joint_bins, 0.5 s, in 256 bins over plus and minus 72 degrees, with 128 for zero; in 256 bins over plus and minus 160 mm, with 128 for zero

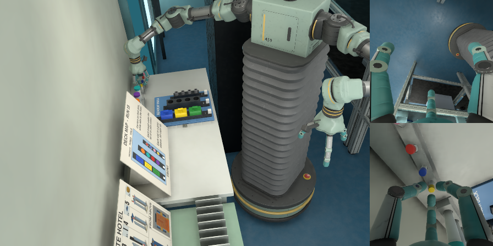R joints 52 74 -74 52 118 -79 -77, 373 -693 60, 1 0 -100, 26 97 0, 22, tips 0 -19 147, 16 9 147, -16 10 146. L joints 83 65 -75 105 -133 123 -93, 455 381 270, 0 0 -100, 0 -100 0, 142, tips 0 82 147, 71 -41 147, -71 -41 147. Torso joints 512. Base. Camera 1297 593 1136, -51 -53 -67, -65 75 -11

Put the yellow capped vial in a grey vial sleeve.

127 127 128 127 128 129 127 27 128 132 128 124 126 128 131 126 128 128 128 128 128 128 128 128 255 128 128 128 128 128 128 128 128 128 128 128 128 128
